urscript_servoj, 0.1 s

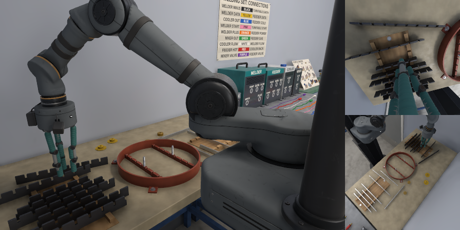R joints -33 -1 44 85 -17 59 -11, 551 317 84, 0 -1 -100, 48 -88 1, 28. Torso joints 792. Base. Camera -123 482 440, 72 -63 -30, -66 -75 -1
servoj([-0.5702, -0.0111, 0.7717, 1.4902, -0.2890, 1.0302, -0.1863])
rq_move(199)
set_torso([0.792])
set_base([0.000, 0.000, 0.0000])

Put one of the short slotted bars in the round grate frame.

servoj([-0.5907, -0.0284, 0.8085, 1.4573, -0.2745, 1.0239, -0.1843])
set_base([0.000, 0.000, 0.0001])
